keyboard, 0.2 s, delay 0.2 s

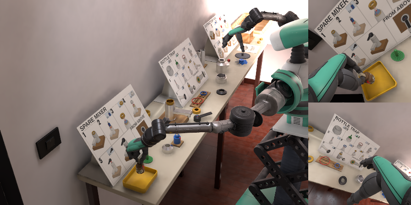R 411 748 1821, 0 100 0, -78 0 62, 96, tips 15 -12 123, 21 106 124, 4 106 125, -13 107 122, -28 104 102. L -95 948 1129, -1 100 -1, 88 0 -47, 0, tips 15 -36 124, 16 -56 125, 7 -45 62, -10 -42 56, -22 -42 51. Camera 1071, -2 51 86, 100 3 0

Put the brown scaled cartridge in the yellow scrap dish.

L> f21
